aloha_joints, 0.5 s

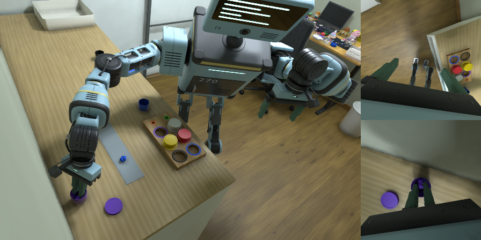R joints -52 130 77 54 89 -70 32, 674 -532 49, 26 -14 -96, -46 -89 0, 14. L joints 138 25 -70 91 -74 116 -107, 487 112 282, 0 0 -100, 0 -100 0, 110. Torso joints 324. Base. Camera 1061 -338 791, -70 14 -70, 4 99 16
[2.404, 0.430, -1.215, 1.593, -1.291, 2.016, -1.869, 1.00, -0.913, 2.264, 1.348, 0.941, 1.549, -1.224, 0.558, 0.12, 0.324, 0.000, 0.000, 0.000]

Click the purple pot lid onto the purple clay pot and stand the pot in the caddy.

[2.399, 0.431, -1.218, 1.596, -1.293, 2.012, -1.870, 1.00, -0.863, 2.322, 1.398, 1.027, 1.527, -1.306, 0.574, 0.12, 0.327, 0.000, 0.000, 0.000]
